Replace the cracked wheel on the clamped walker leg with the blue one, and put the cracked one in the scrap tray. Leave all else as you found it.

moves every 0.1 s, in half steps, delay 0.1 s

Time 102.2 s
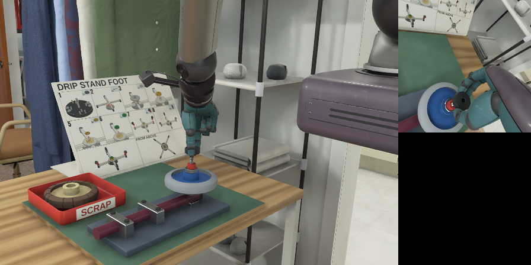C515 R501569477501600500508500600028t515524624i524567625m506568625r490543556l478542551e506452389

hold
R502500501
R502500501501500503500
R500504500
R503508499
R503510499
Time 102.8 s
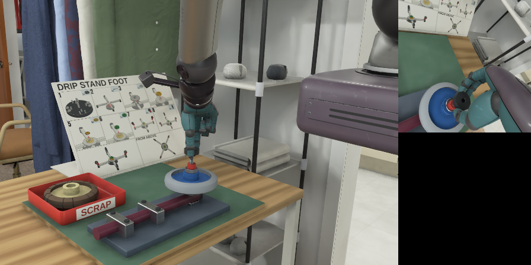C515 R500569476500600501508500600028t515524624i524567625m506568625r490543556l478542551e506452389

R503510499t502517496
R502508501
R502508501
R503508499
R503506499
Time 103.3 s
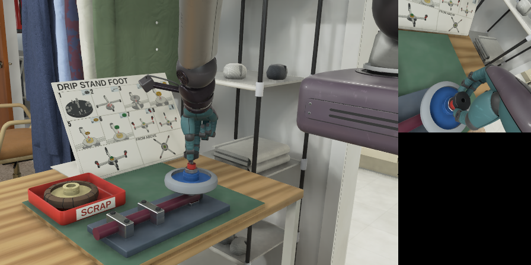C515 R500571476500600500508500600028t515524624i524567625m506568625r490543556l478542551e505454390

hold
R502500501
hold
hold
R503500499498516499500
R503500499498538499500
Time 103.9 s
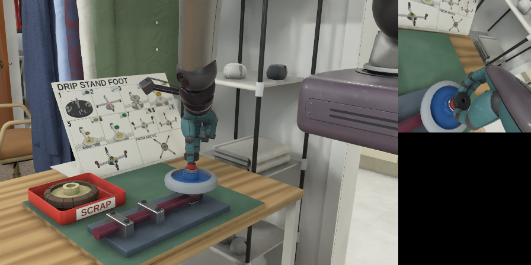C515 R500572476500600501508499600028t515524624i524567625m506568625r490543556l478542551e504455390

R503500499500572500500
R503500499500600500500
R501500498500618500500
R503500499500628500500
R503500499500630500500t503516496i498491497
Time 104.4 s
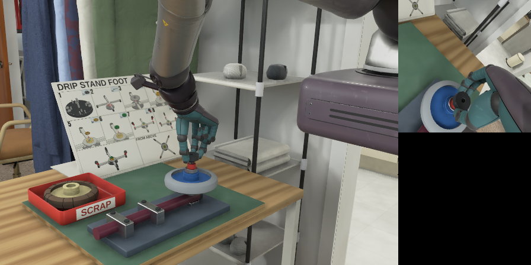C515 R500572476500600500560500580028t515524624i524567625m506568625r490543556l478542551e502476378

R502500501500632500500
R502500501500630500500
R502500501499632502500
R502500501497632501500
R502500501497632501500
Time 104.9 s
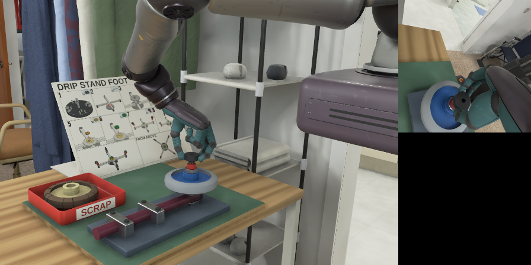C515 R500573476500600502600500491028t515524624i524567625m506568625r490543556l478542551e495485398

R502500501497630501500
R502500501499630502500
R502500501499632502500
R502500501499632502500
R502500501499630502500e513470553
